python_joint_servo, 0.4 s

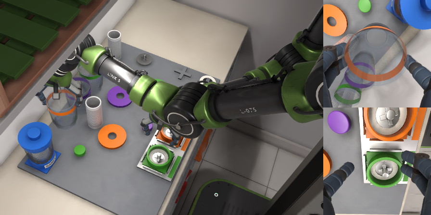R joints -47 1 89 -29 -60 -132, 418 69 893, 0 0 -100, -99 -12 0, 72, tips 0 -45 145, 12 44 146, -12 44 147. L joints -9 34 61 -27 -64 -135, 723 162 1008, 0 0 -100, 86 50 0, 80, tips 0 47 145, 12 -50 147, -12 -50 147. Torso joints 788. Base. Camera 233 692 1918, 18 -57 -80, -91 -41 9
right.servo_j([-0.813, 0.014, 1.554, -0.498, -1.049, -2.308])
right.gripper.move(0.072)
right.move_thumb(0.000, -0.045, 0.145)
right.move_index(0.012, 0.044, 0.146)
right.move_middle(-0.012, 0.044, 0.147)
left.servo_j([-0.163, 0.594, 1.065, -0.471, -1.123, -2.363])
left.gripper.move(0.080)
left.move_thumb(0.000, 0.047, 0.145)
left.move_index(0.012, -0.050, 0.147)
left.move_middle(-0.012, -0.050, 0.147)
torso.move(0.788)
base.move(0.000, 0.000, 0.000)

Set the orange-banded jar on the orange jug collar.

right.servo_j([-0.512, -0.076, 1.832, -0.390, -1.164, -2.526])
right.move_index(0.012, 0.045, 0.146)
right.move_middle(-0.012, 0.045, 0.147)
left.servo_j([-0.239, 0.476, 1.525, -0.464, -1.466, -2.456])
left.gripper.move(0.065)
left.move_thumb(0.000, 0.024, 0.142)
left.move_index(0.012, -0.029, 0.146)
left.move_middle(-0.012, -0.029, 0.146)
